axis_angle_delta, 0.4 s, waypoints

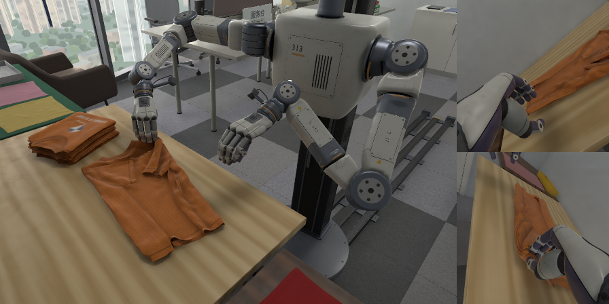R 419 -389 853, 13 16 -98, 64 74 21, 0, tips 16 44 121, 21 58 125, 4 56 124, -12 54 122, -27 55 110. L 414 -71 907, 41 -11 -91, -88 23 -42, 44, tips 14 -17 124, 21 -76 125, 4 -76 125, -13 -77 122, -28 -78 109. Base. Camera 978 353 1387, -66 -51 -55, -61 79 0

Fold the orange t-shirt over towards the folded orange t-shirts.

right position: -1.2 -0.6 -2.3; rotation: 0.39 -0.31 0.87 5.8; thumb: 0.0 0.7 -0.3; index: 0.0 -0.8 -0.3; middle: 0.0 -0.2 -0.1; ring: 0.0 0.0 0.0
left position: 0.0 0.0 0.0; rotation: -0.98 -0.05 0.17 0.1; gripper: 4.4; thumb: 0.0 0.0 0.0; index: 0.0 0.1 0.0; middle: 0.0 0.0 0.0; ring: 0.0 0.1 0.0; little: 0.0 0.0 0.0
base: 0.0 0.0 0.0
